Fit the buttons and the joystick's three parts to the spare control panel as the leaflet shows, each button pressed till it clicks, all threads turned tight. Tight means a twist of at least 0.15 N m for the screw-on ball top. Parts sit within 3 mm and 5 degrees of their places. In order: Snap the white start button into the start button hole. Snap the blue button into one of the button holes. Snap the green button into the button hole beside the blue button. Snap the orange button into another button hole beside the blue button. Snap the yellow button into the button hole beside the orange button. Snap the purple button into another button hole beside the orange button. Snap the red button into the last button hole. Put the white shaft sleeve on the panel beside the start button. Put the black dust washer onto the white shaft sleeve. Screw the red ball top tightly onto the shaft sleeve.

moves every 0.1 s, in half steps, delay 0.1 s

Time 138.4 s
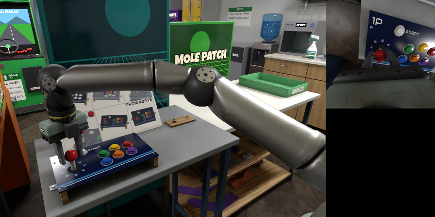C522 R431595380500600500558500581043e522540377

R500500500500498500500
R500500500500500500482
hold
hold
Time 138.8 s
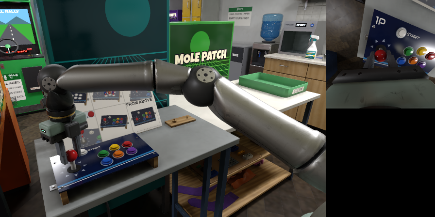C522 R431595380500600500555500584033e522540377

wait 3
R501500502500546500500
R501500502500592500500e501494497
R501500502500608500500
R501500502500610500500
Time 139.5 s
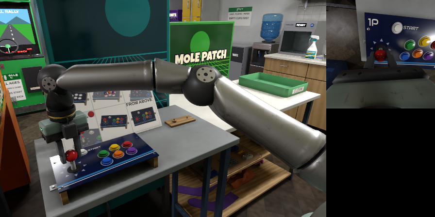C522 R431595380500600500580500560033e522539376

R501500502500608500500
R501500502500608500500
R501500502500608500500
R501500502502608499500e500494491
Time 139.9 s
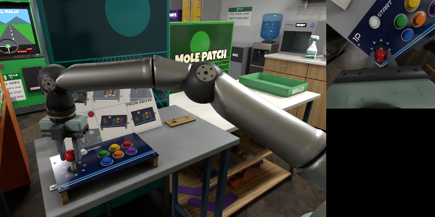C522 R431595380500600500596500472033e522536373

R501500502502610499500
R501500502500610500500
R501500502500608500500
R501500502500608500500
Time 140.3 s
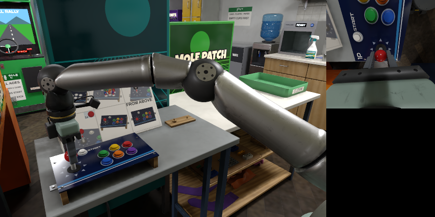C522 R431595380500600500552500415033e522535372

R501500502500608500500
R501500502500608500500
R501500502500608500500e497494490
R501500502500608500500
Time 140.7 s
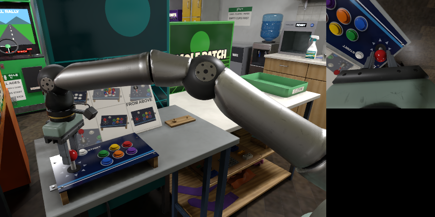C522 R431595380500600500463500407033e521532368

R501500502500608500500
R501500502500608500500
R501500502500608500500
R501500502500608500500
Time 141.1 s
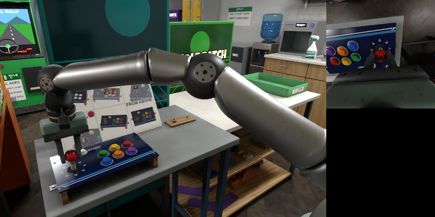C522 R431595380500600500411500455033e521531365

R501500502500608500500
R501500502500608500500e497496490
R501500502500608500500
R501500502500608500500
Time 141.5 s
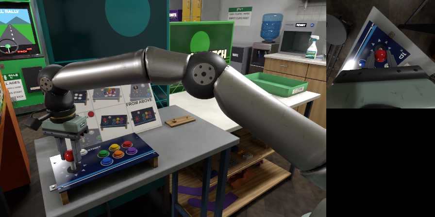C522 R431595380500600500407500536033e520530362

R501500502502608499500
R501500502502600499500
R501500502500562500500
hold
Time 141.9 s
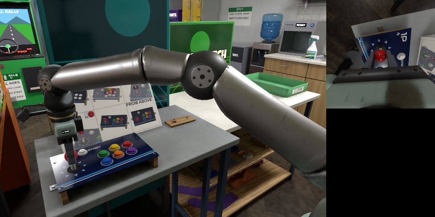C522 R431595380500600500461500592033e519529358

hold
hold
R501500502500500500510
hold
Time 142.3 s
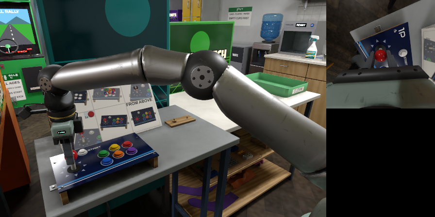C522 R431595380500600500470500595033e519529358

hold
hold
R499500498500476500500
R500502500500434500500
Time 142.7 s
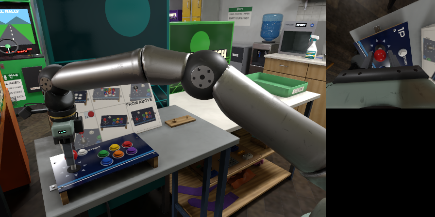C522 R431595380500600500468500595043e519529358

R500502500500406500500
R500500500500398500500e505506520
R500500500500398500500
R500500500500398500500
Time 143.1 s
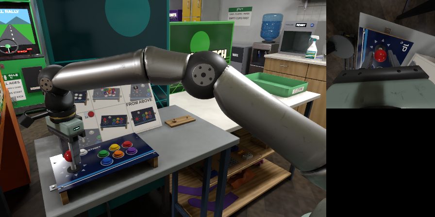C522 R431595380500600500414500551043e520529361

R500498500500398500500
R500500500500398500500
R500500500500398500500
R501500497500398500500
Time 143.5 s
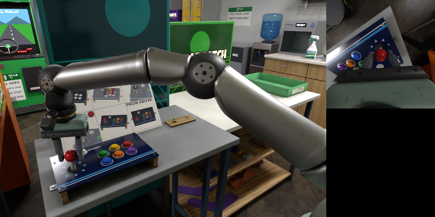C522 R431595380500600500403500476043e520530364

R500500500500398500500e502510520
R501502502500398500500
R501500502500400500500
R499500498500398500500
